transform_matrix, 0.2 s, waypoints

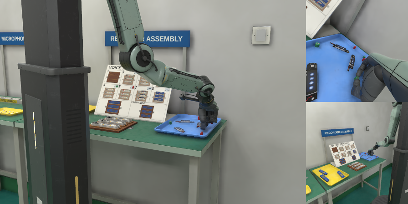R 609 20 6, 5 2 -100, 90 43 6, 0, tips 23 42 128, 25 69 130, 8 52 83, -13 49 74. Base. Camera -462 -854 399, 64 75 -19, 76 -65 1
matrix: -0.432 0.900 0.054 0.609 0.902 0.431 0.023 0.020 -0.003 0.059 -0.998 0.006; gripper: 0.000; thumb: 0.023 0.042 0.128; index: 0.025 0.069 0.130; middle: 0.008 0.052 0.083; ring: -0.013 0.049 0.074
base: 0.000 0.000 0.000

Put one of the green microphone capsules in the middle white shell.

matrix: -0.432 0.900 0.054 0.609 0.902 0.431 0.023 0.020 -0.003 0.059 -0.998 0.008; thumb: 0.023 0.044 0.127; index: 0.025 0.067 0.129; middle: 0.008 0.053 0.080; ring: -0.013 0.049 0.072
